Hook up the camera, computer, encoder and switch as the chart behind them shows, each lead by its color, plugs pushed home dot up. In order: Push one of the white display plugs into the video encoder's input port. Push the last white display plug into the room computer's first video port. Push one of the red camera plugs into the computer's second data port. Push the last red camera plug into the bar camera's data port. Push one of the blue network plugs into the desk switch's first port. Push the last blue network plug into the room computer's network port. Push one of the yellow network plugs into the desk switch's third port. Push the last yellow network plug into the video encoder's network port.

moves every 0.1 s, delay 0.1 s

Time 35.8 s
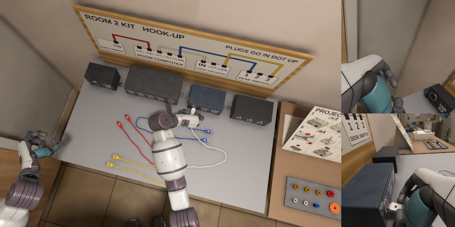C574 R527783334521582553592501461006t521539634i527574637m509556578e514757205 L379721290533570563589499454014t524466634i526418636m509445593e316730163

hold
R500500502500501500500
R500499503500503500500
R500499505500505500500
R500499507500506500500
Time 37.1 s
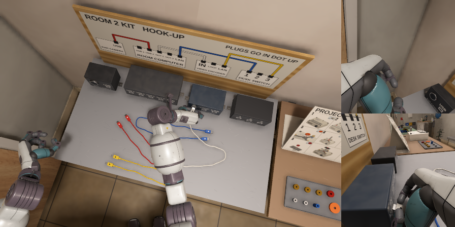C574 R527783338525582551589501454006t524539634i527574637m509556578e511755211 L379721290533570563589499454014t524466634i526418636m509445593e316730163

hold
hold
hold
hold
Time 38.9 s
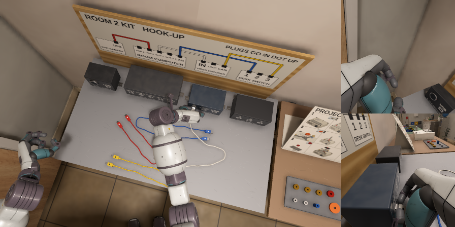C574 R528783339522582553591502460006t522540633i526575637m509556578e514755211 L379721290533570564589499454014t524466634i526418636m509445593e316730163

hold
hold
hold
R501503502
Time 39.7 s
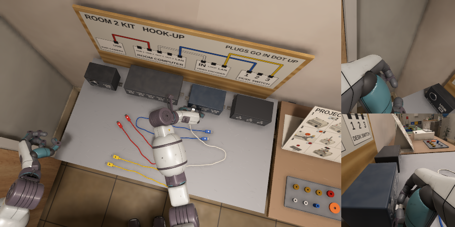C574 R528784337522582553591502460005t522540634i527574637m509556578e514756208 L379722290533570563589499454014t524466634i526418636m509445593e316730163

Rt504519490i504480488m500500499
Rt503515492i503484490m500501498
Rt502512495i502488493
Rt502512494m501500500
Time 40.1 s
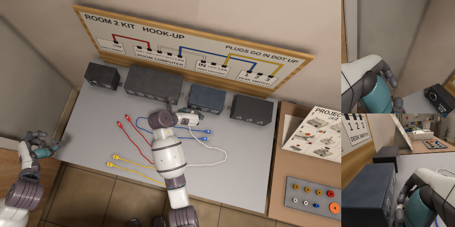C574 R527783336522582553591501460006t523539634i526574637m509557576e514757207 L379721290533570563589499454014t524466634i526418636m509445593e316730163

R500500500m500499501
R500500498
R498500494
R496500489500499500500
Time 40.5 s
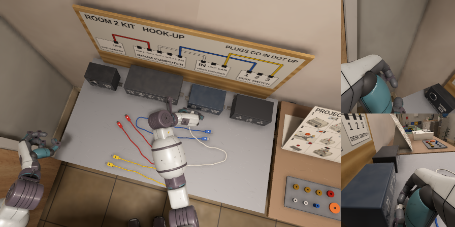C574 R527783335522582553591501460006t523539634i526574637m509556577e514757207 L379721290533570563589499454014t524466634i526418636m509445593e316730163

R492499484500498500500
R489499480500497500500e504508481
R485499476500496500500e505508478
R484499475499495500500t502513493i503487492m500500501
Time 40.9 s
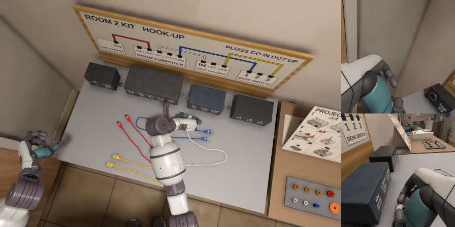C574 R523783328520582554593501463006t523539634i526574637m509556577e514759201 L379721290533570563589499454014t524466634i526418636m509445593e316730163

R482499475499495500500
R483502475500495500500t502516492i503485491
R484504477500494500500i502485492
R488507482499494500500t502513494i502487493
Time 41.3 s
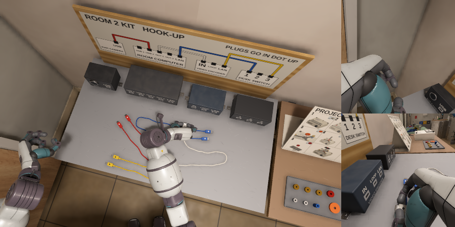C574 R515784316515582555596501471006t522539633i527574637m509556578e516764188 L379721290533570563589499454014t524466634i526418636m509445593e316730163

R493512489499496500500t502512494i502488493
R496516494500497500500
R498515498e504501494
R499511499
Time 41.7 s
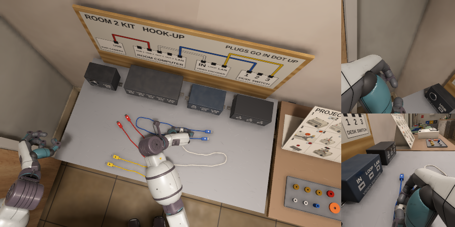C574 R513788313513582555597501476006t522539633i526574637m509556578e516765183 L379721290533570563589499454014t524466634i526418636m509445593e316730163

R500507500
R500506500t502514494i503487493
R500506500t502516493i503485492
Rt502519491i503483490
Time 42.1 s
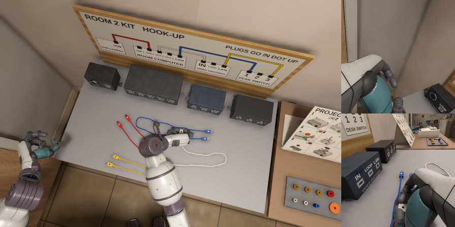C574 R513790313513582555597501476006t523539633i527574636m509556578e517765183 L379721290533570563589499454014t524466634i526418636m509445593e316730163

Rt502521490i503481489
Rt503523488i505478487
R500500500t503525487i505476486
hold
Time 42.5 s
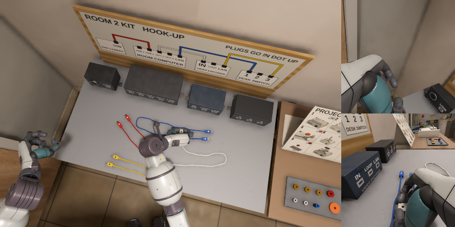C574 R513790313513582555597501476006t522539633i527574637m509556578e517765182 L379721290533570563589499454014t524466634i526418636m509445593e316730163

Ri505476485
hold
R500500500
hold
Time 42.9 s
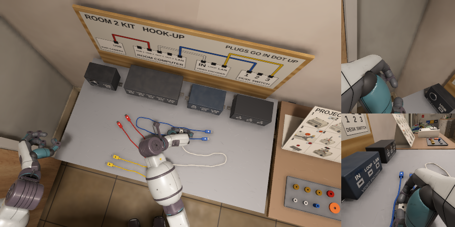C574 R513790313513582555597501476005t521540633i527574637m509556578e517765182 L379721290533570563589499454014t524466634i526418636m509445593e316730163

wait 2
Rt504524487i505477485
Rt502512495i502488494
Rt500499500i500499500
Ri500501500
Rt500499500
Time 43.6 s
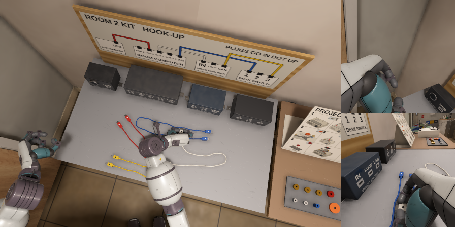C574 R513790313513582555597501476006t521539633i526574637m509556578e517765182 L379721290533570563589499454014t524466634i526418636m509445593e316730163

Rt500499500i500502500
Rt500498500i500502500
Rt500494500i499507500m500500502
Rt502490500i499510499m500499507
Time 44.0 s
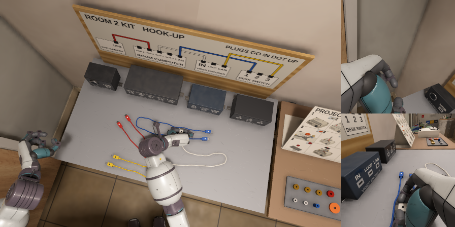C574 R513790313513582555597501476011t521536633i526578637m509556578e517765182 L379721290533570563589499454014t524466634i526418636m509445593e316730163

Rt502490500i499511498m500498509
Ri499506498m500498509
Rt501498500m500500507
Rm500500505
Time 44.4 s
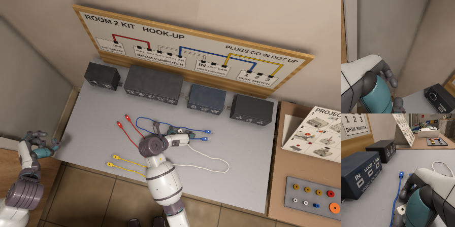C574 R513790313513582555597501476024t523527633i525588635m509554588e517765182 L379721290533570563589499454014t524466634i526418636m509445593e316730163

R500498500t501502500
R501495500m500500502
R500489497
R499482492
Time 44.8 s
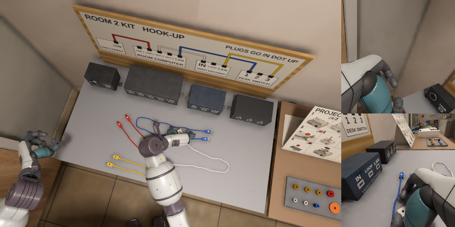C574 R513788313513582555597501476022t524528633i525588635m509554592e517765182 L379721290533570563589499454014t524466634i526418636m509445593e316730163

R496478486
R495477481e503502490
R495480479e504502490
R496484482
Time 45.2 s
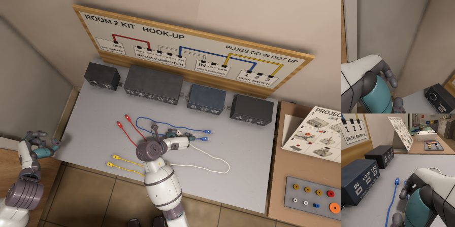C574 R511778305513582555597501476022t524529633i525588635m509554593e518766179 L379721290533570563589499454014t524466634i526418636m509445593e316730163

R498490489
hold
R500500500
hold
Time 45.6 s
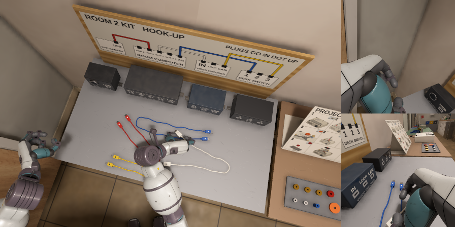C574 R511776302513582555597501476022t524529633i525588635m509554593e518766177 L379721290533570563589499454014t524466634i526418636m509445593e316730163

hold
R501500500499498500500t500503500i501497500
R502500499497494500500t500507500i501493500
R505500498495490500500t500510500i501490500
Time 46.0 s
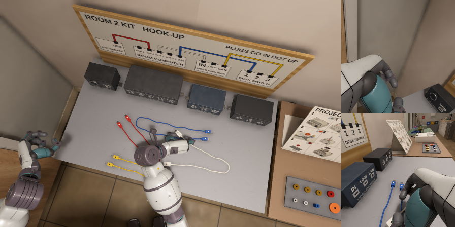C574 R511776302511583554598500480018t524531633i526585635m509554593e519766177 L379721290533570563589499454014t524466634i526418636m509445593e316730163

R507500497494487501500t500502499i500498499
R507500496493486501500t500508497i501492496m500500497
R508500497493485500500t500496500i500498500m500500501e529495494
R507500498493484500500t500500501i500498502m500500501e531494496
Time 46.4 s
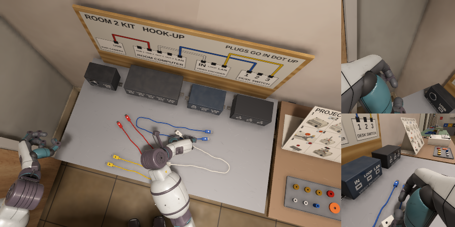C574 R513776301501588548600500497008t524538631i527578633m509554591e526765174 L379721290533570563589499454014t524466634i526418636m509445593e316730163

R507500497492484500500t500500502
R507501496492484500500i500500501
R508500497493484500500t500502499i501496499
R507500498493484500500t501510496i502489495m500500497
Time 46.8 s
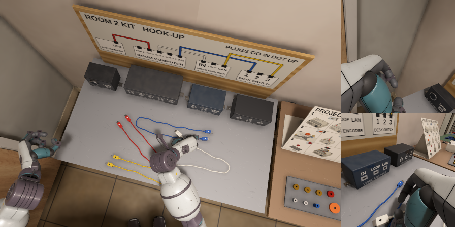C574 R516776299491593536597501523007t525538633i526577635m509554593e541762172 L379721290533570563589499454014t524466634i526418636m509445593e316730163

R507500498493484498500t500501500i500501500m500501500
R507500497493484497500i499504501m500500501e530489501
R506501497493484497500t499496502e530488501
R506501498493484497500e528488501
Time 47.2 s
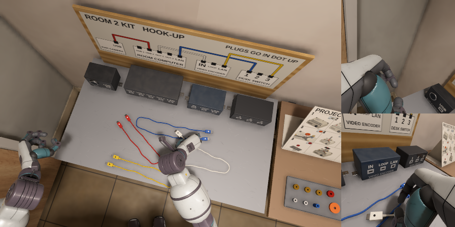C574 R519777298487596524589500545006t524540633i526577635m509554593e553758173 L379721290533570563589499454014t524466634i526418636m509445593e316730163

R506500498494484497500e526488501
R506501497494484497500e526487501
R506501497494485497500
R505499498494487498500
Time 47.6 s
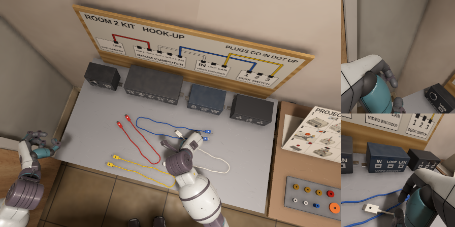C574 R521777296488598514578501562006t524539633i526577635m509554593e561754173 L379721290533570563589499454014t524466634i526418636m509445593e316730163

R504500498495489498500
R503500499497493499500
hold
hold
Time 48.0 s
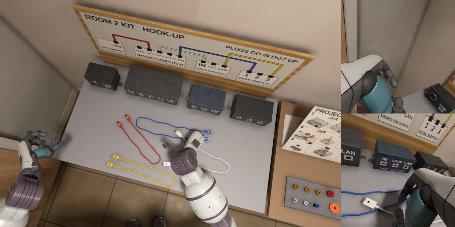C574 R523777295489599507569503572007t524539633i526577635m509554593e568750174 L379721290533570563589499454014t524466634i526418636m509445593e316730163

R496504503
R493509507501500500500
R489515511
R488518512501500499500
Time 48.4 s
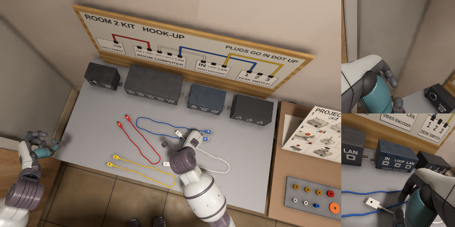C574 R520780298488599507569503572007t524539633i526577635m509554593e565751176 L379721290533570563589499454014t524466634i526418636m509445593e316730163

R489518510
R492517507e493503503
R496516504501501500500e496502500
R499513501
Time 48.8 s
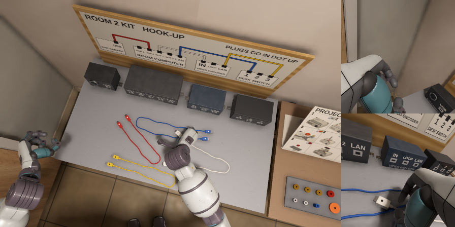C574 R517787301490599508569502572007t524539633i526577635m509554593e561753177 L379721290533570563589499454014t524466634i526418636m509445593e316730163

R500512499
R500508500
hold
hold
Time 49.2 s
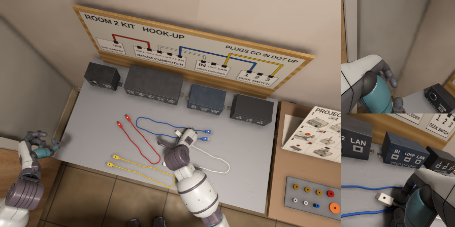C574 R516791301489599509570501572006t524539633i526577635m509554593e561753176 L379721290533570563589499454014t524466634i526418636m509445593e316730163

Rt500502500i500499500
Rt500505500i500496500
hold
Ri500496500
Rt500503500i500496500
Ri500496500
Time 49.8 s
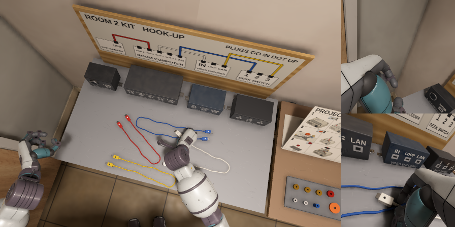C574 R516791301489599509570501572000t524544633i527573635m509554593e561753176 L379721290533570563589499454014t524466634i526418636m509445593e316730163

Rt500503500i500496500
Rt500503500i500496500
Rt500503500i500496500
R500501500t500504500i501495500
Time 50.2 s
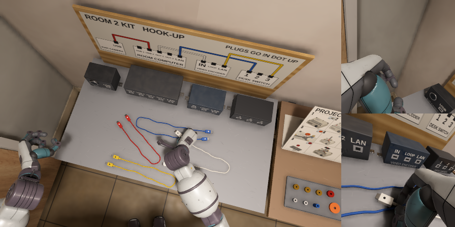C574 R516791301489599509570501572000t524546633i527569636m509554593e561753176 L379721290533570563589499454014t524466634i526418636m509445593e316730163

Rt500504500i501495500
Rt500502499i500498499m500500499
Rt501505497i501495497m500500497
Rt501508496i502492496m500499496
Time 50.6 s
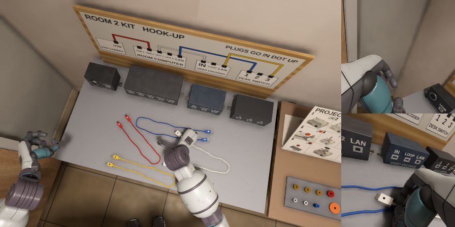C574 R516791301489599509570501572000t524547634i527568637m509554593e561753176 L379721290533570563589499454014t524466634i526418636m509445593e316730163

Ri502492496m500499496
Rm500500496
Rm500500496
Rm500500496
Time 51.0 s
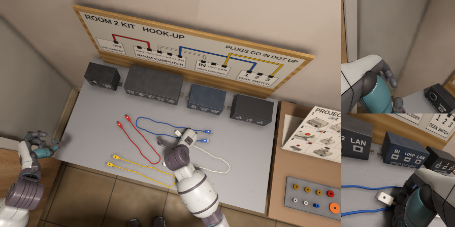C574 R516791301489599509570501572000t525547633i528567636m509553588e561753176 L379721290533570563589499454014t524466634i526418636m509445593e316730163

Rm500500496
Rm500500496
R500500500m500500496
R500497499m500500497
